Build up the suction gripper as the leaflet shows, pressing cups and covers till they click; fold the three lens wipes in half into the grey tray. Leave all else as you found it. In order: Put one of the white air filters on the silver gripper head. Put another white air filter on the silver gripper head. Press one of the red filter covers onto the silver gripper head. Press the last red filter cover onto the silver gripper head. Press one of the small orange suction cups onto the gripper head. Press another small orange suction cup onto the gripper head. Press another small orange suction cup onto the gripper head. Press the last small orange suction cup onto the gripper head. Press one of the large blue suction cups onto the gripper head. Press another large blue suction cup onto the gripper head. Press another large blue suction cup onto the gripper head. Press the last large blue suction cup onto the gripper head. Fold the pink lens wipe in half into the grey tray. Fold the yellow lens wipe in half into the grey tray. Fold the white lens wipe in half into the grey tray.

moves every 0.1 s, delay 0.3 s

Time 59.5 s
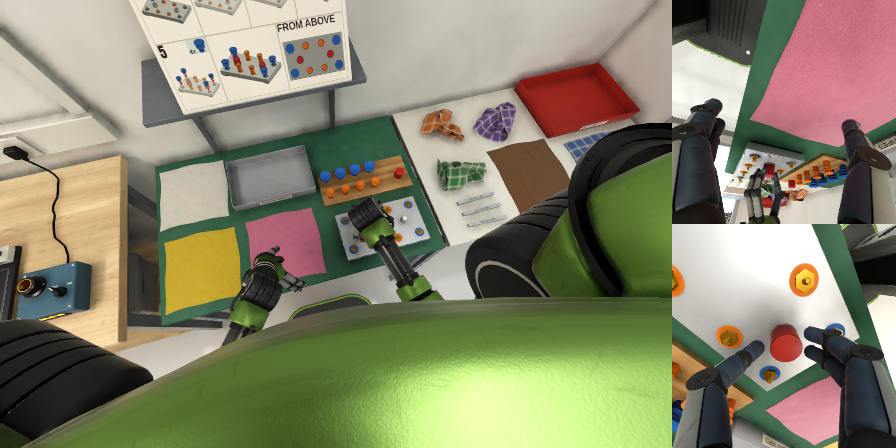C569 R529717328496600492475491404043t500469645i512530646m488530647e567651240 L470712293528594520443500582126t500575645i512426647m488426647e434642189 E485569

R512484517500502500500
R517488525500503499500
R519490529500504499500
R520494530500504499500
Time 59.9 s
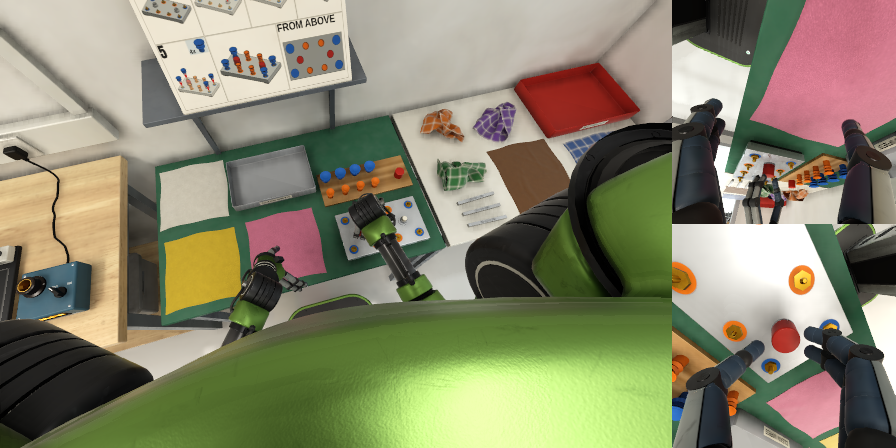C569 R529712329496600492474491404043t500469645i512530646m488530647e567651240 L470712293528594520443500582126t500575645i512426647m488426647e434642189 E485569

R521497531500504500500
R521499531500504500500
R521499531500504499500
R521499531501505499500
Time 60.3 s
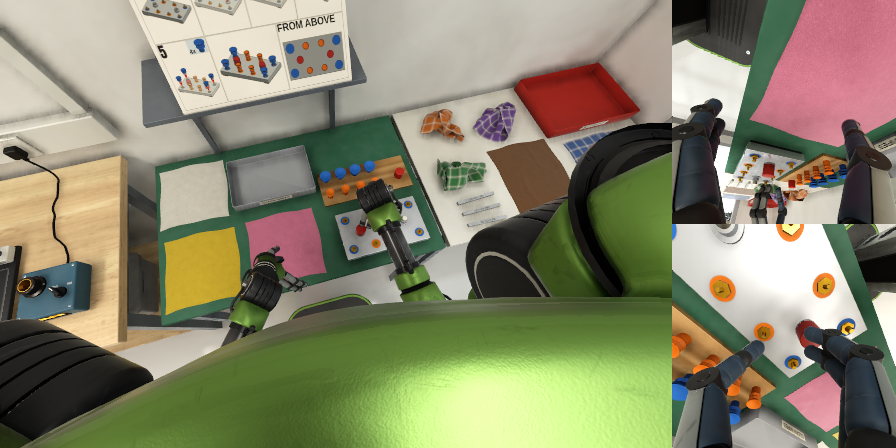C569 R535708338496600492470491405043t500469645i512530646m488530647e562652245 L470712293528594520443500582126t500575645i512426647m488426647e434642189 E485569

R521500531501505499500
R521500531501504499500
R521500531500504499500
R521499531500504500500
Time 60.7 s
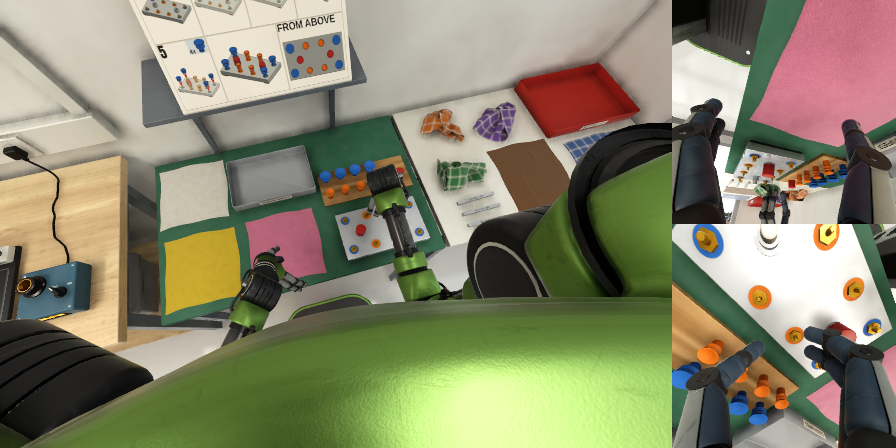C568 R536711352496600492466491406043t500469645i512530646m488530647e553656257 L464714297528594520442500582126t500575645i512426647m488426647e428644193 E485569

R522499531500504500500
R521499531501505500500
R521499531501505499500
R521499531501504499500
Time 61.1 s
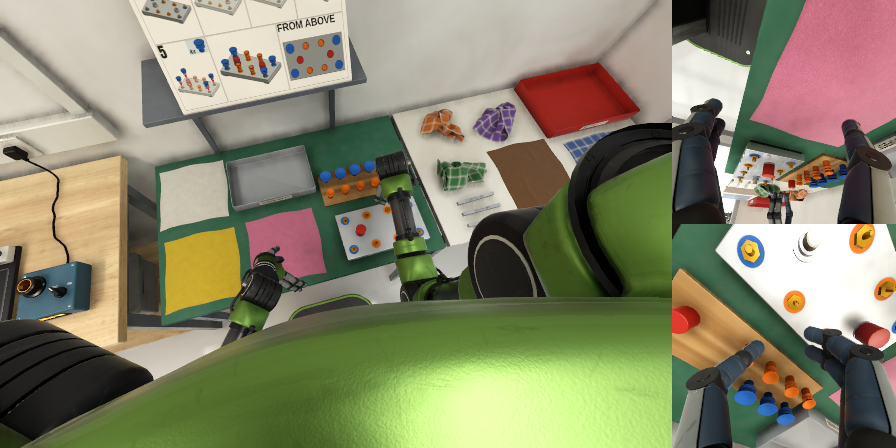C568 R543711363496600492462491408043t500469645i512530646m488530647e551656266 L464714297528594520442500582126t500575645i512426647m488426647e428644193 E485569

R521499531500504499500
R521499531500504499500
R521500531500504499500
R520503530501504499500
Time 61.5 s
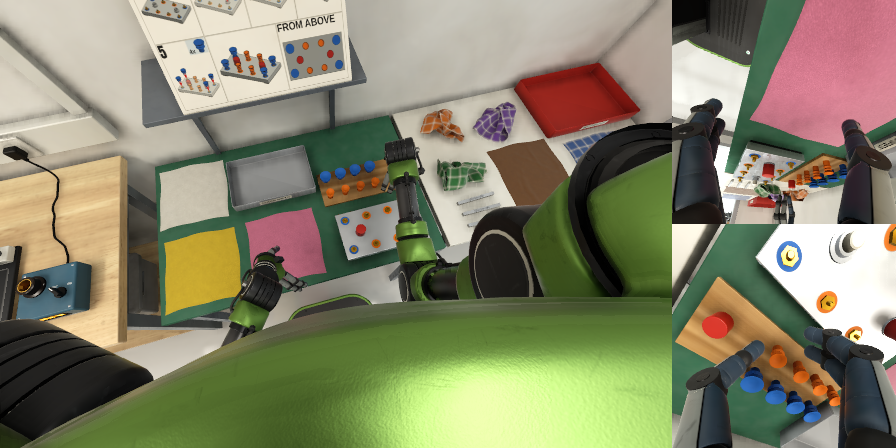C568 R550711373496600493457492410043t500469645i512530646m488530647e550655276 L464714297528594520442500582126t500575645i512426647m488426647e428644192 E485569

R519508527501503500500
R516512522501502500500
R512514516
R508512511
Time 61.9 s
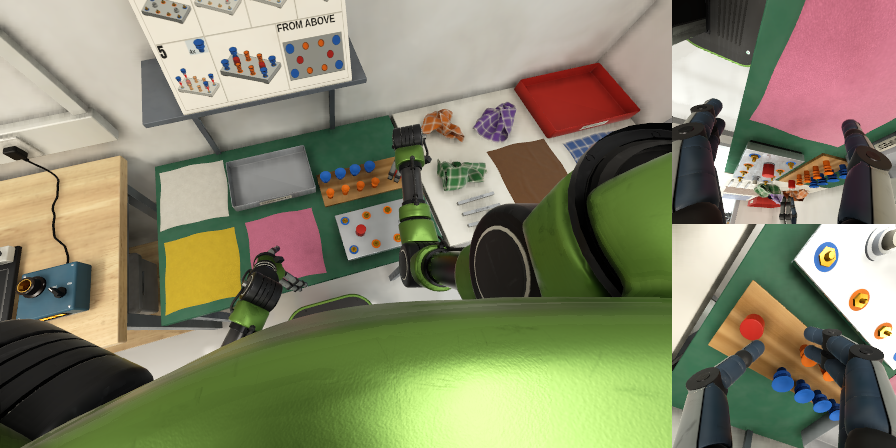C568 R556711384496600492453492412043t500469645i512530646m488530647e551653286 L464714297528594520442500582126t500575645i512426647m488426647e428644192 E485569

R504508507
R502505503
hold
hold
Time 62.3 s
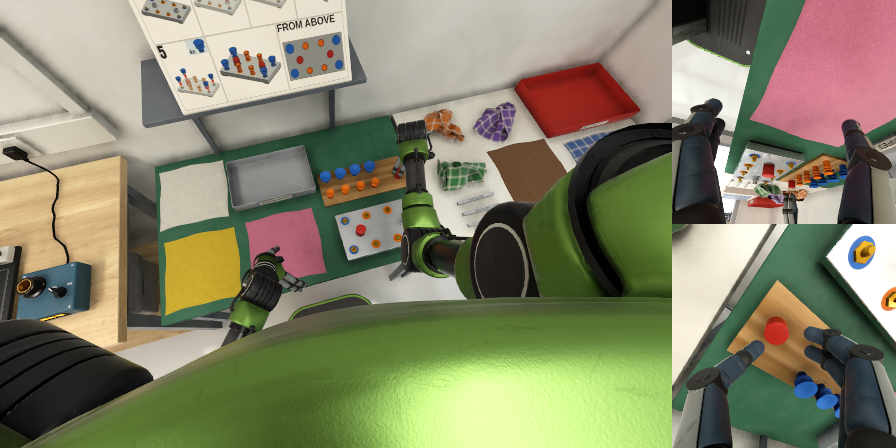C568 R561716391496600493451492413043t500469645i512530646m488530647e552651293 L463714297528594520442500582126t500575645i512426647m488426647e428644192 E485569

hold
R501501500
R501503501
R501506502
R501509502
